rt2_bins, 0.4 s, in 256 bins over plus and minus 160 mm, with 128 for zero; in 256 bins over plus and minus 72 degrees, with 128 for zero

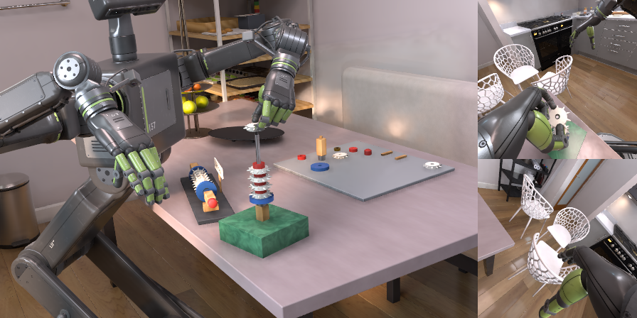R 299 -463 267, 0 0 -100, 94 -35 -1, 96, tips 15 -12 123, 21 106 124, 4 106 125, -13 107 122, -28 104 102. L 380 -81 270, -46 -15 -87, -42 90 7, 19, tips 17 -24 106, 17 -72 108, 7 -44 65, -10 -42 58, -22 -41 52. Base. Camera 816 -1284 604, -35 89 -30, 93 35 -8

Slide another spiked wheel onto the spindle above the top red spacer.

0 128 128 128 128 128 128 0 128 128 128 128 128 128 128 128 128 128 128 128 128 128 128 128 128 102 128 128 128 243 128 128 128 128 128 128 128 128 128 128 128 128 128 128 128 128 128 128
